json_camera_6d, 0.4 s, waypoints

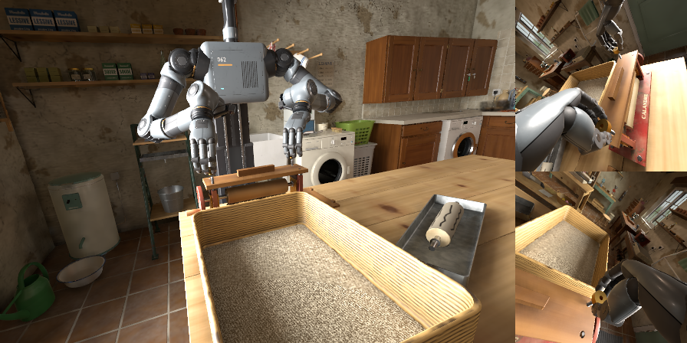R -131 -12 654, 4 96 27, 11 27 -96, 20, tips 17 31 123, 25 67 124, 6 68 124, -14 62 121. L 117 -65 786, 6 96 28, 42 -28 86, 20, tips 17 -29 123, 25 -67 125, 6 -65 124, -14 -60 121. Base. Camera 1163, -6 -96 -28
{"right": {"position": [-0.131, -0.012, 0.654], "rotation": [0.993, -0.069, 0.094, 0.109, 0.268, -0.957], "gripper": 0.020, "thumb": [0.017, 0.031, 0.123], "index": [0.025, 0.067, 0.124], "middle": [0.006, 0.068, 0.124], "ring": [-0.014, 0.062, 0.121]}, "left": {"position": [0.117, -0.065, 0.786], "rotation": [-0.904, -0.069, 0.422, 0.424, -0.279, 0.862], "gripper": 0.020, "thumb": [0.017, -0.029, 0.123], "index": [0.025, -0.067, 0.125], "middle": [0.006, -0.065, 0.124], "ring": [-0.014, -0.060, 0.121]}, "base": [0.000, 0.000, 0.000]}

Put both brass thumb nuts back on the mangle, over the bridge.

{"right": {"position": [-0.129, -0.011, 0.657], "rotation": [0.994, -0.074, 0.081, 0.098, 0.268, -0.958], "gripper": 0.005, "thumb": [0.021, 0.058, 0.112], "index": [0.024, 0.049, 0.118], "middle": [0.006, 0.057, 0.120], "ring": [-0.014, 0.062, 0.121]}, "left": {"position": [0.117, -0.063, 0.787], "rotation": [-0.907, -0.058, 0.417, 0.416, -0.278, 0.866], "gripper": 0.005, "thumb": [0.021, -0.054, 0.115], "index": [0.023, -0.049, 0.119], "middle": [0.006, -0.057, 0.121], "ring": [-0.014, -0.061, 0.121]}, "base": [0.000, 0.000, 0.000]}
